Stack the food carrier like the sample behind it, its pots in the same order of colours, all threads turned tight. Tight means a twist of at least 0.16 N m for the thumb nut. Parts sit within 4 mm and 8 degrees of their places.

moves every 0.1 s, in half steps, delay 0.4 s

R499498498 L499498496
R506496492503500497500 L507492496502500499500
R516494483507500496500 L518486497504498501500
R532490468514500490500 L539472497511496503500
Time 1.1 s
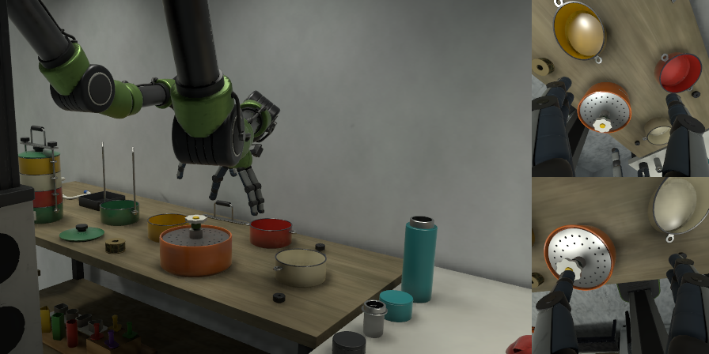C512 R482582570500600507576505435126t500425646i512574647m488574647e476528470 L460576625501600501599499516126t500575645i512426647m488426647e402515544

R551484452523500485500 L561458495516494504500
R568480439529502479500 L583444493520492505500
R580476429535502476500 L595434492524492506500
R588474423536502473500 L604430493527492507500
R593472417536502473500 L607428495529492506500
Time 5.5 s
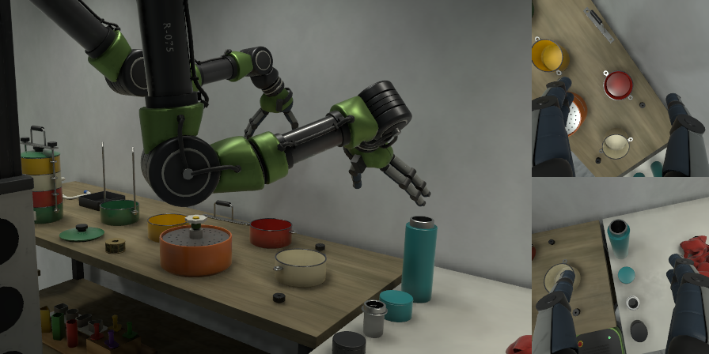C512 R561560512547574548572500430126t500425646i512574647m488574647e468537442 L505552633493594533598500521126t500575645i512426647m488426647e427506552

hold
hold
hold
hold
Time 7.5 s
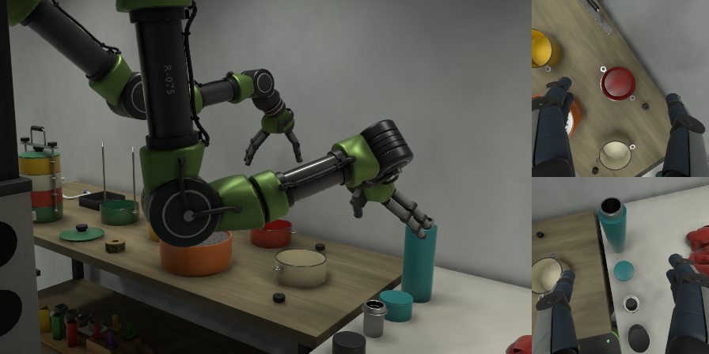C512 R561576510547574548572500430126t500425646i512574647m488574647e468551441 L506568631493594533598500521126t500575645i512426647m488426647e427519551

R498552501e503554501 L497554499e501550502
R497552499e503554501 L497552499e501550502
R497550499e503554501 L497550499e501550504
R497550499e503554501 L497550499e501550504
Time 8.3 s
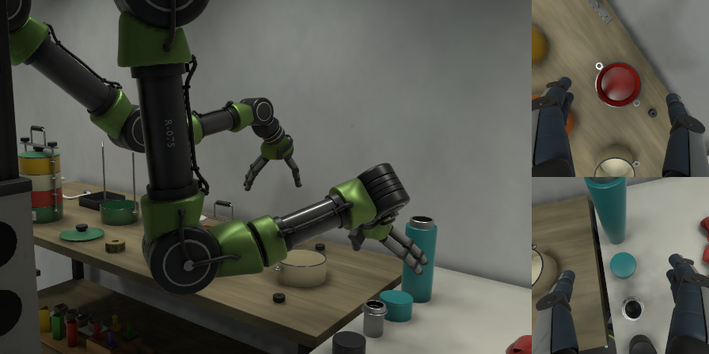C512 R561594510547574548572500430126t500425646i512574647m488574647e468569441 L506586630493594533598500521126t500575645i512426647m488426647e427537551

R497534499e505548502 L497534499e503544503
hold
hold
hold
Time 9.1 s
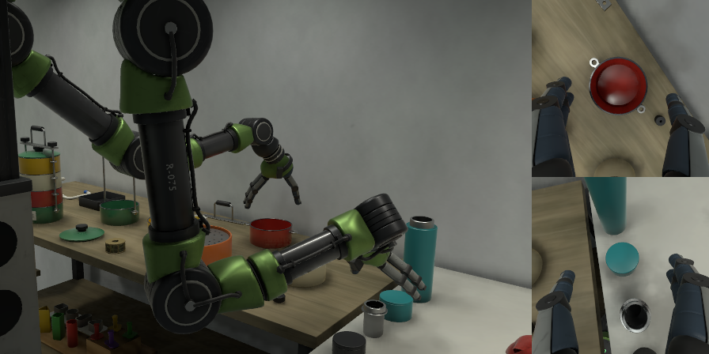C512 R561606510547574548572500430126t500425646i512574647m488574647e468584441 L506597630493594533598500521126t500575645i512426647m488426647e428552551

Lt500507497i500493497m500493497
Lt500517490i500483491m500483491
Lt500523484i500476485m500476485
Lt500521484i500478484m500478484
Li500486489m500486489
hold
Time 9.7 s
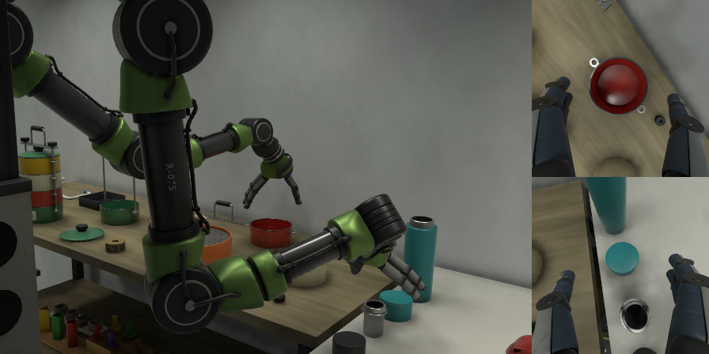C512 R561606510547574548572500430126t500425646i512574647m488574647e468584441 L506598630493594533598500521126t500579644i512422645m488422645e427551551

hold
hold
L496516501t500492505i500508505m500508505
L495532504t500487509i500513508m500513508
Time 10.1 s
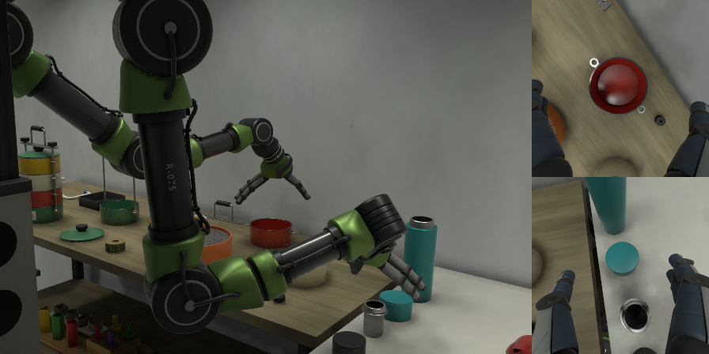C512 R561606510547574548572500430126t500425646i512574647m488574647e468584441 L506598630493594533598500521126t500601628i512399630m488399630e427552551

L493544505t500487509i500513508m500513508
L493542505t500490507i500512508m500512508
L494530502t500493504i500505503m500505503
Lt500498502i500503502m500503502
Lt500496502i500504502m500504502
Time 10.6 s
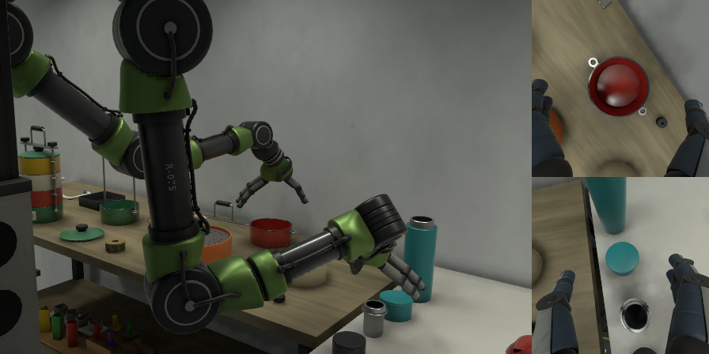C512 R561606510547574548572500430126t500425646i512574647m488574647e468584441 L506601631493594533598500521126t500592634i512407634m488407634e427551551

Lt500487506i500511505m500511505
Lt500498501i500501501m500501501
Lt500494503i500504502m500504502
L497504499t500505498i500498500m500498500
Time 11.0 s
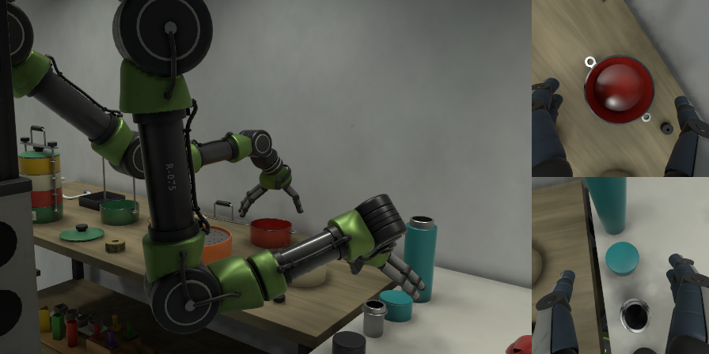C512 R561606510547574548572500430126t500425646i512574647m488574647e468584441 L505606631493594533598500521126t500585639i512414639m488414639e427552552

L497518499
L497534499t500500501i500503503m500503503
L497548499
L497550499i500504502m500504502
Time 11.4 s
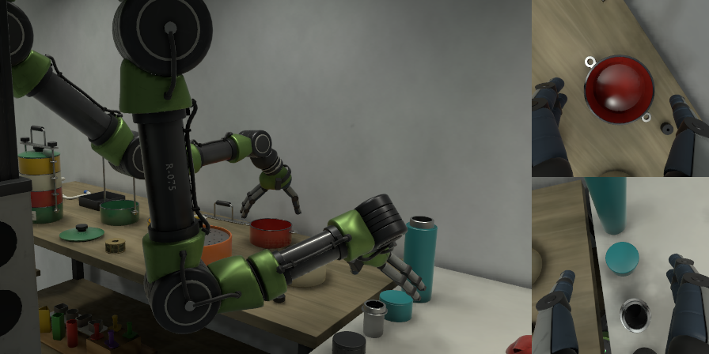C512 R561606510547574548572500430126t500425646i512574647m488574647e468584441 L505606631493594533598500521126t500578643i512419642m488419642e427552552

L497546497
L497532497
hold
hold
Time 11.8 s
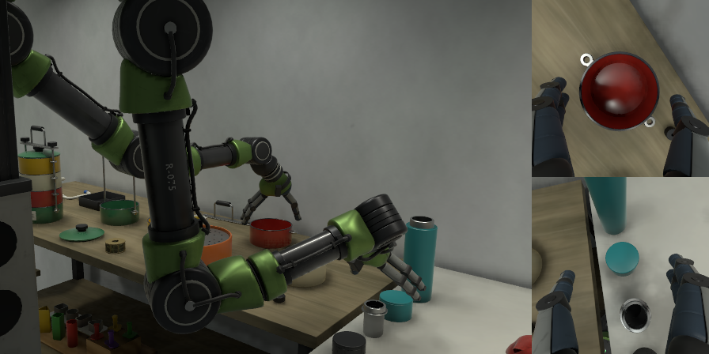C512 R561606510547574548572500430126t500425646i512574647m488574647e468584441 L505612631493594533598500521126t500579643i512421644m488421644e427551552

L497500499
Lt500491502i500507502m500507502
Lt500487502i500510502m500510502
Lt500490501
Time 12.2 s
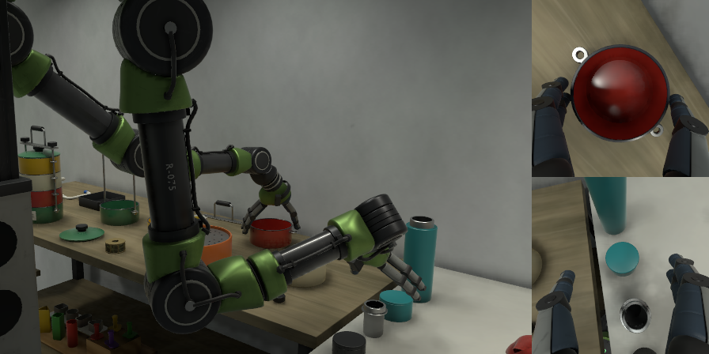C512 R561606510547574548572500430126t500425646i512574647m488574647e468584441 L505617631493594533598500521126t500579644i512423645m488423645e428551552

Lt500501501i500507501m500507501
Lt500497501i500504501m500503501
Lt500489503i500507502m500507502
L497498499t500479504i500510503m500510503
Lt500480504i500513504m500512504
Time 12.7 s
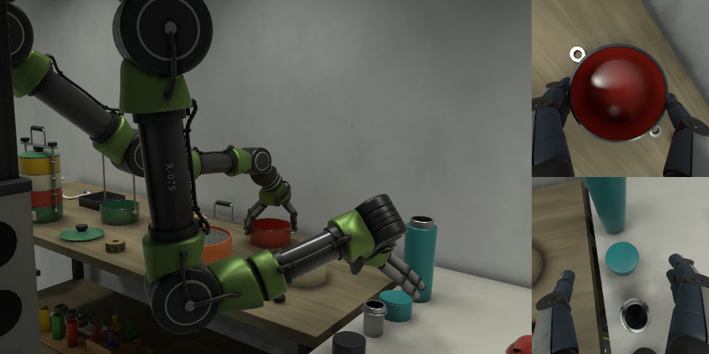C512 R561606510547574548572500430126t500425646i512574647m488574647e468584441 L505617631493594533598500521122t500569645i512430646m488431646e428550552

Lt500482503i500515504m500514503
Lt500484503i500517504m500516504
hold
Lm500516503
hold
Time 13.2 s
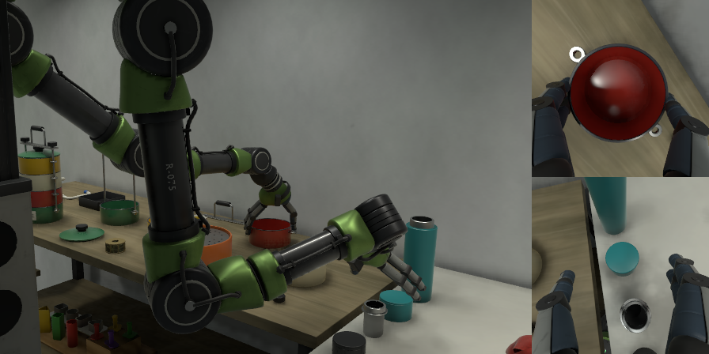C512 R561606510547574548572500430126t500425646i512574647m488574647e468584441 L505617631493594533598500521119t500566646i512430646m488431647e428550552

hold
L497480499
L497460499
L494426502
L486398503
L473378508
L458370513
L442372521500502500500
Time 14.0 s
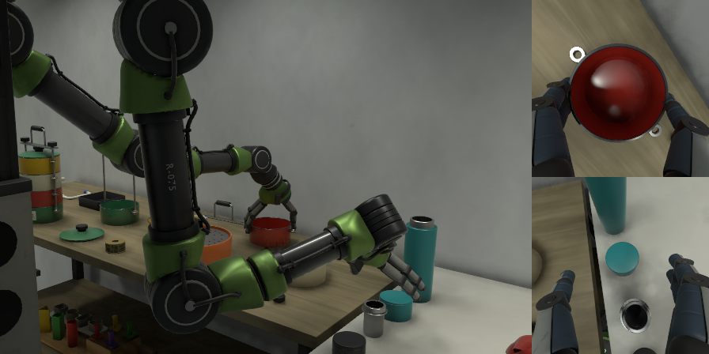C512 R561606510547574548572500430126t500425646i512574647m488574647e468584441 L505615631493594533598500521119t500567646i512431646m488432647e428551552

L425380527
L412392532
L399402537500502500500
L391414540500504500500
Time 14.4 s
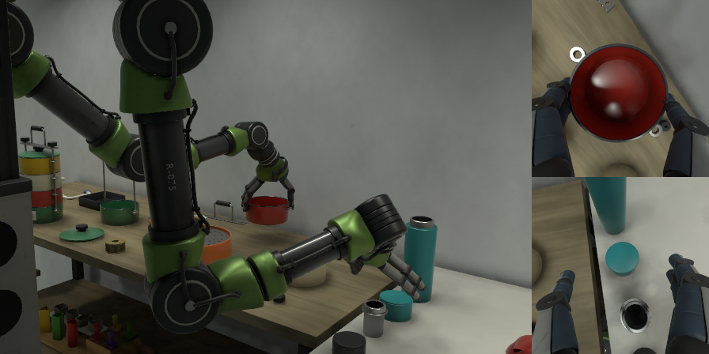C512 R561606510547574548572500430126t500425646i512574647m488574647e468584441 L502597632493594534598500520119t500567646i512431646m488432647e425553552

L383424542
L378434544499504503500
L376440545499504503500
L374446546500504500500
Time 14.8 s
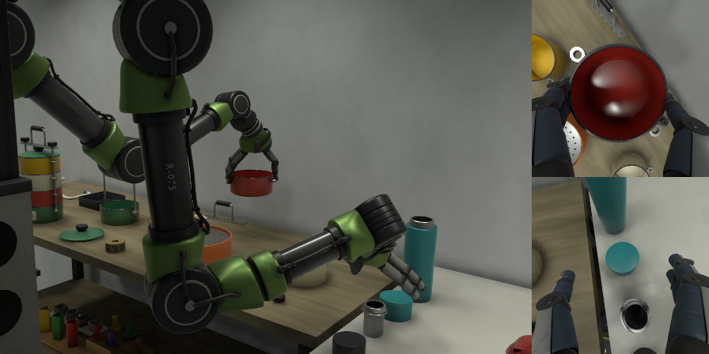C512 R561606510547574548572500430126t500425646i512574647m488574647e468584441 L491581637494594534598500519119t500567646i512431646m488432647e420555555

L373448548500504500500
L372450547500504500500
L372450547500504500500
L372450547500504500500
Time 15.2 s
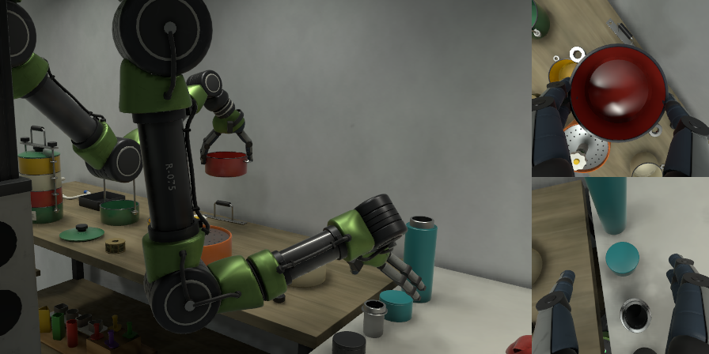C512 R561606510547574548572500430126t500425646i512574647m488574647e468584441 L470568645494594534599500517119t500567646i512431646m488432647e412556560

L372450547500504500500
L372448547501504502500
L374450546501504502500
L372450547501504502500
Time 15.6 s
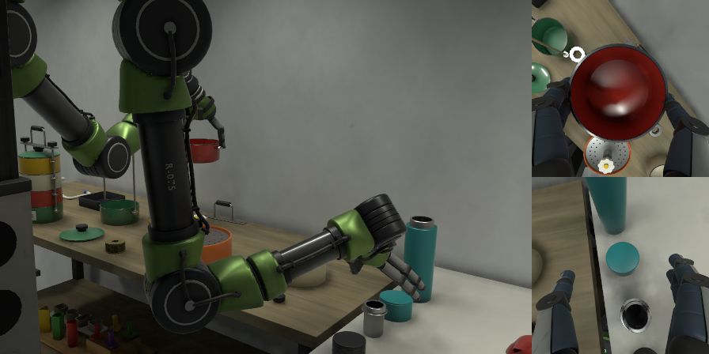C512 R561606510547574548572500430126t500425646i512574647m488574647e468584441 L449560653496594534599500514119t500567646i512431646m488432647e403555566

L372452547500504500500
L372454547500504500500
L372460545500504500500
L370468545500504500500
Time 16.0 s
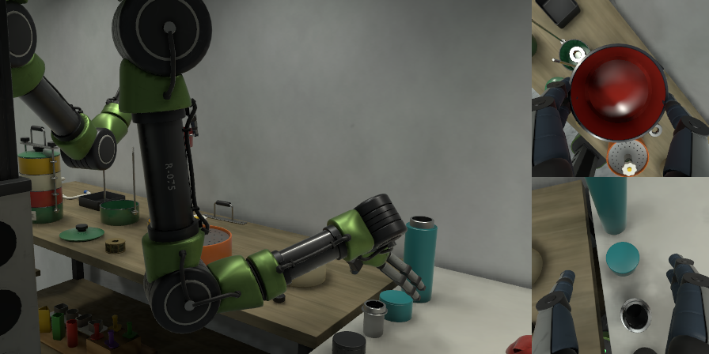C512 R561606510547574548572500430126t500425646i512574647m488574647e468584441 L428552661496594534599500512119t500567646i512431646m488432647e394551573

L370482547500504500500
L383510541500504500500
L402534534
L437548521
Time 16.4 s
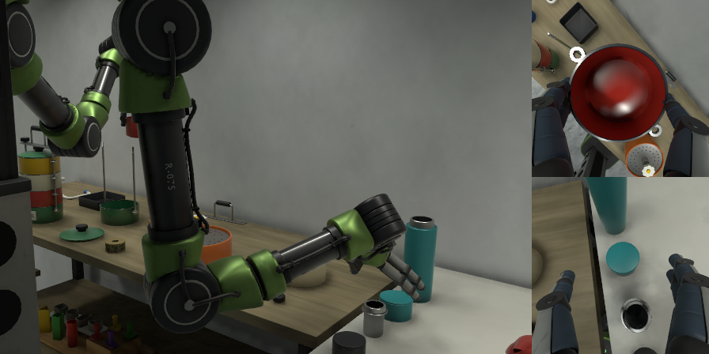C512 R561606510547574548572500430126t500425646i512574647m488574647e468584441 L407545669497594534600500509119t500567646i512431646m488432647e383545580

L467546510
L490530502
L499514496501500502500
hold
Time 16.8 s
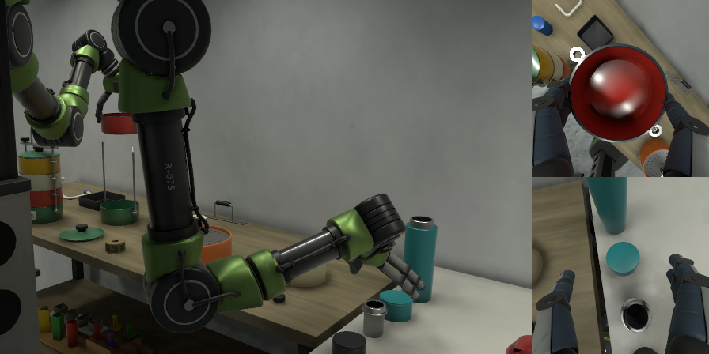C512 R561606510547574548572500430126t500425646i512574647m488574647e468584441 L387545676498594534600499507119t500567646i512431646m488432647e372540584

hold
hold
hold
hold
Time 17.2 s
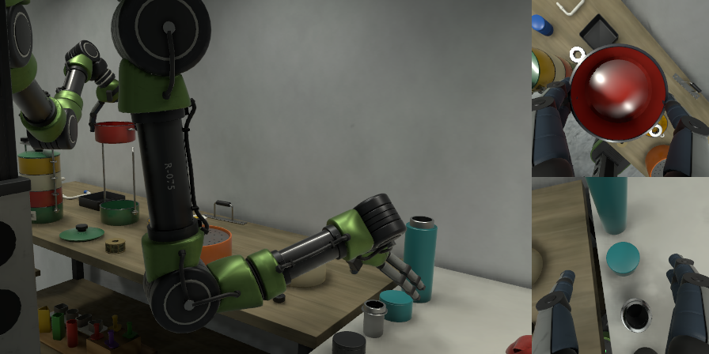C512 R561606510547574548572500430126t500425646i512574647m488574647e469584441 L383552678498594534600500507119t500567646i512431646m488432647e370542583

R501500497
L502494495
hold
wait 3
L504510499
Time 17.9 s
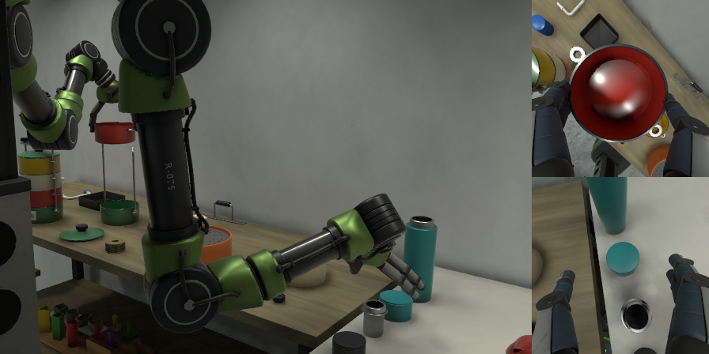C512 R561606510547574548572500430126t500425646i512574647m488574647e469584441 L383552678498594534600500507119t500567646i512431646m488432647e370542583

L506526500500502500500
L508544499
L506552498
L503552497
L501546497
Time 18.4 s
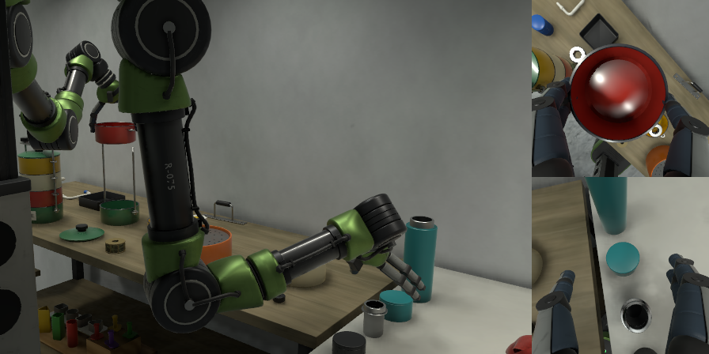C512 R561606510547574548572500430126t500425646i512574647m488574647e469584441 L384553678498594534600500507119t500567646i512431646m488432647e370542582

L501536497
L501532497
L501540496
L501552496
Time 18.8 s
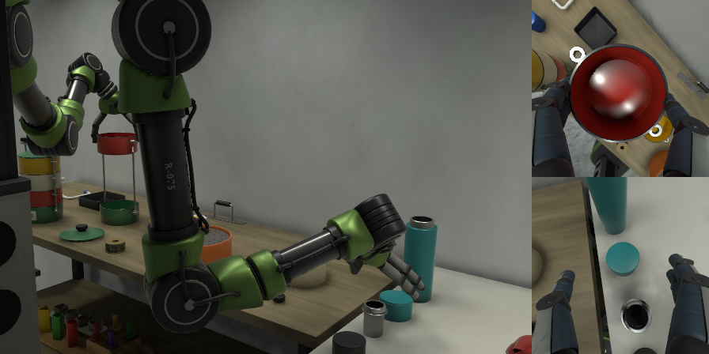C512 R561606510547574548572500430126t500425646i512574647m488574647e469584441 L384562678498594534600500506119t500567646i512431646m488432647e371546580

L501574496
L501594497
L501608497
L501612497
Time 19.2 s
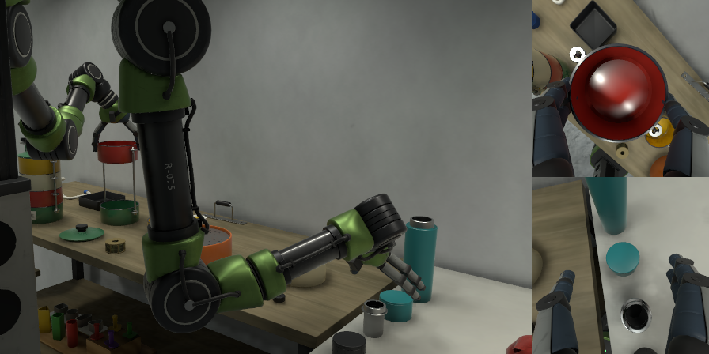C512 R561606510547574548572500430126t500425646i512574647m488574647e469584441 L384568678498594534600500506119t500567646i512431646m488432647e371548578

L501606496
L501594496
L501574496
L499552496
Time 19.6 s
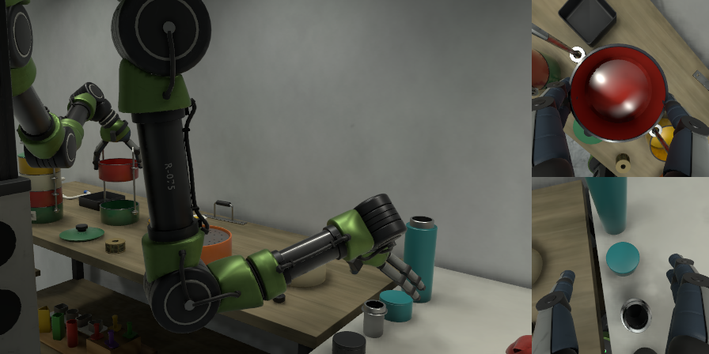C512 R561606510547574548572500430126t500425646i512574647m488574647e469584441 L385584678498594534600500506119t500567646i512431646m488432647e371552575

L499534496
L499522496
L501512497
L501504497
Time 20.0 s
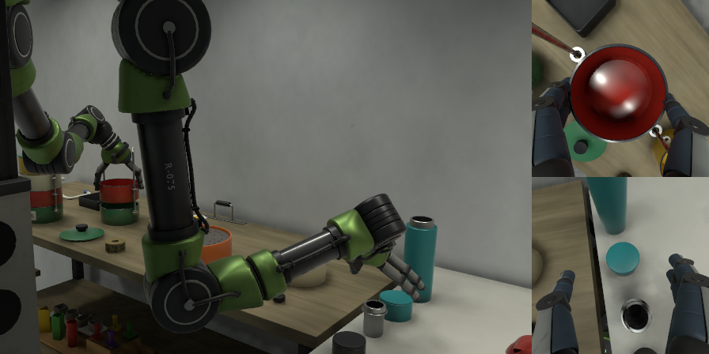C512 R561606510547574548572500430126t500425646i512574647m488574647e469584441 L385600678498594534600500506119t500567646i512431646m488432647e371555572

hold
hold
hold
Lt500492502i500508502m500507502
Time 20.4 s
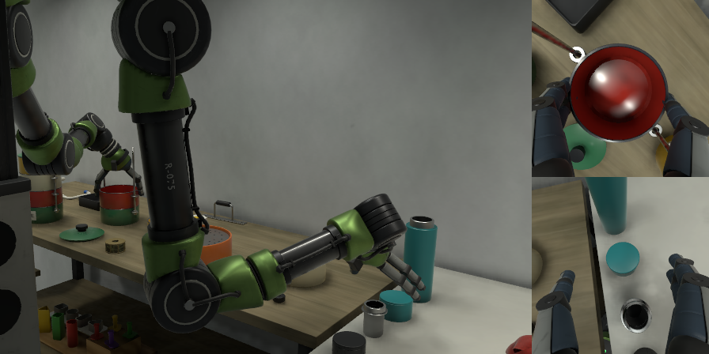C512 R561606510547574548572500430126t500425646i512574647m488574647e469584441 L384604678498594534600500506119t500567646i512431646m488432646e371556572

Lt500499500i500500501m500500501
Lt500501500i500498500m500498500
Lt500502500i500498500m500498500
Lt500504500i500498500m500497500
Lt500509499i500493498m500493498
Lt500510498i500493498m500493498
Lt500507498i500496499m500496499
Lt500502499
Li500501500
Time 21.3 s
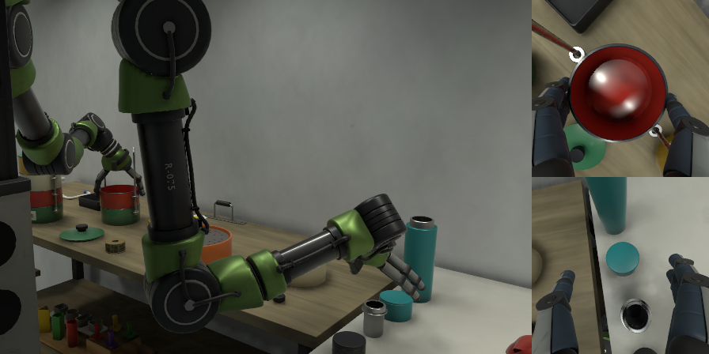C512 R561606510547574548572500430126t500425646i512574647m488574647e469584441 L385604678498594534600500506126t500570645i512427646m488428646e371556572

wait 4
L499488498
L499472498
L499444498
L501414496
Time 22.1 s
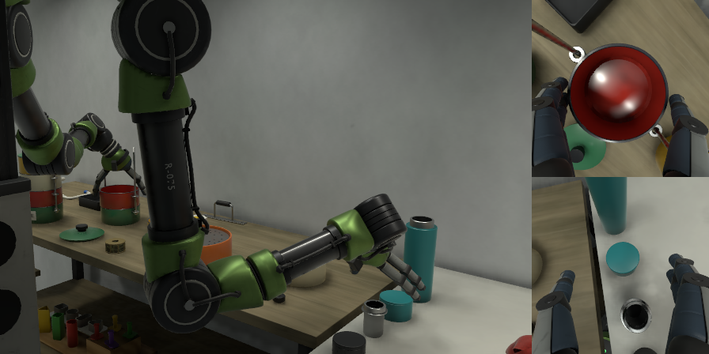C512 R561606510547574548572500430126t500425646i512574647m488574647e469584441 L385604678498594534600500506126t500579644i512422644m488422645e371556572

L504386494
L509368490500502500500
L519362482500506500500
L531366469500508500500
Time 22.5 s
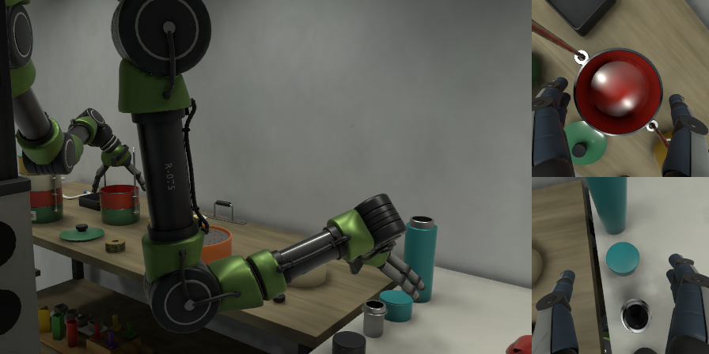C512 R561606510547574548572500430126t500425646i512574647m488574647e469584441 L385599678498594534600500506126t500579644i512422644m488422645e371555572

L549380454498514501500
L569398439498518501500
L586424426498522501500
L599456415498524501500
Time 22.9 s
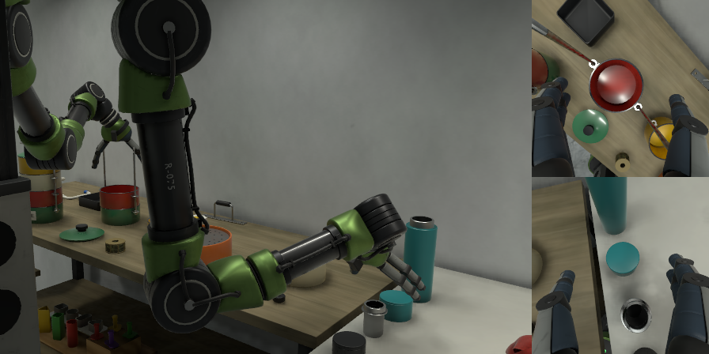C512 R561606510547574548572500430126t500425646i512574647m488574647e469584441 L386578677498594534600500504126t500579644i512422644m488422645e372553574

L603484409497526499500t500506496i500494496m500494496
L605506409496526499500
L605522409496526499500
L605532409498526501500
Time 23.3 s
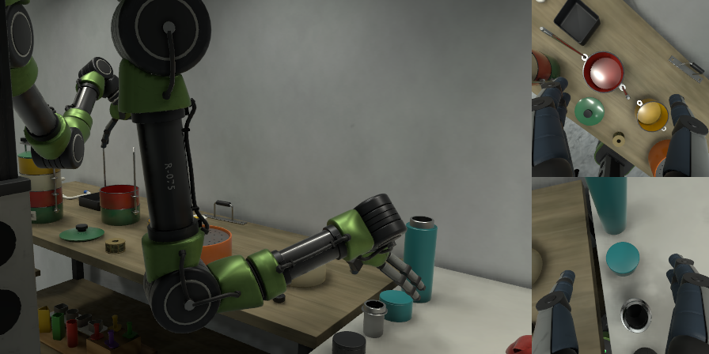C512 R561606510547574548572500430126t500425646i512574647m488574647e469584441 L398562667501594534600501494126t500579644i512422644m488422645e376552575

L605538409498528501500
L604540411498528501500
L604540411497526499500
L604540411497526499500
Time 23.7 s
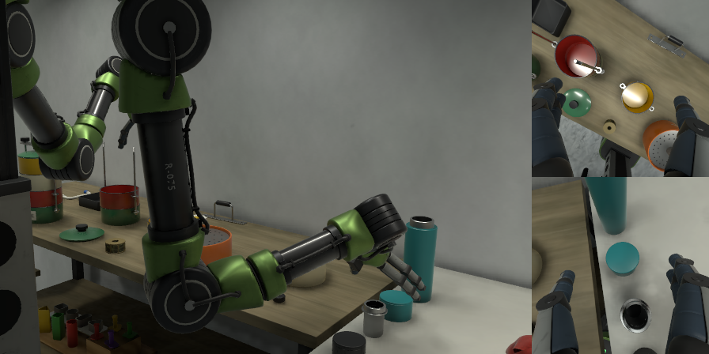C512 R561606510547574548572500430126t500425646i512574647m488574647e469584441 L416563652506595532598500479126t500584640i512417641m488417641e383558569

L603540409497526499500
L602540412498526501500
L602540412498526501500
L604540411498526501500
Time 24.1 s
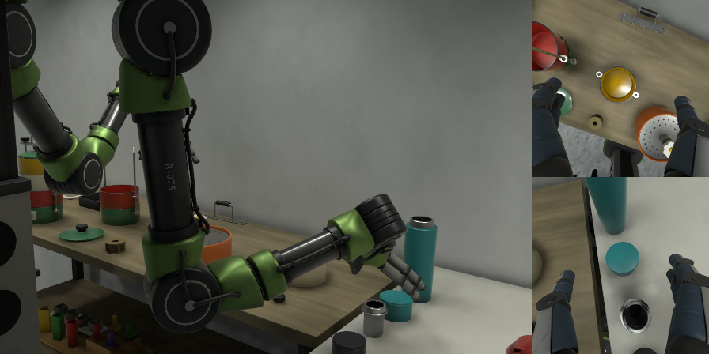C512 R561606510547574548572500430126t500425646i512574647m488574647e469584441 L433570638511595530594501465126t500585640i512416640m488416641e389564560

L604540411498526501500
L602540412498526501500
L602540412497528499500
L602540412497528499500
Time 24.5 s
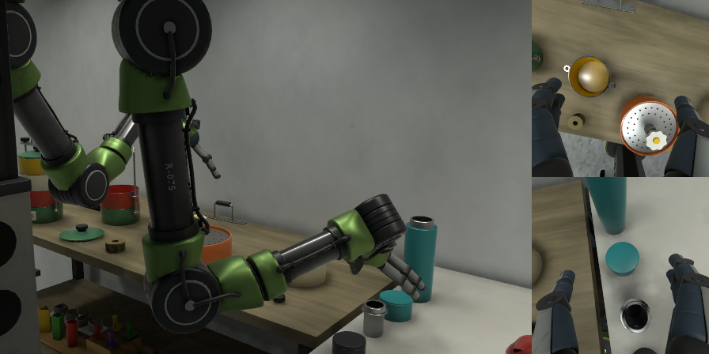C512 R561606510547574548572500430126t500425646i512574647m488574647e469584441 L451577624514595527587501451126t500585640i512416640m488416641e395569551

L602540412498528501500
L602540412498526501500
L604540411498526501500
L604540411498526501500
